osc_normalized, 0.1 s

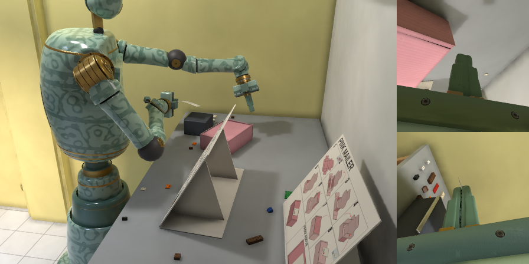R 362 204 955, 46 88 -15, 7 14 99, 0. L 698 85 937, 19 -48 -86, 90 -26 34, 0. Base. Camera 229 -1429 1495, 13 91 -39, 99 -15 -1

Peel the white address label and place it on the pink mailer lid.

[0.011, -0.017, 0.003, 0.000, 0.000, 0.000, 0.99, -0.002, -0.004, 0.001, 0.000, 0.001, 0.028, 0.99, 0.000, 0.000, 0.000]
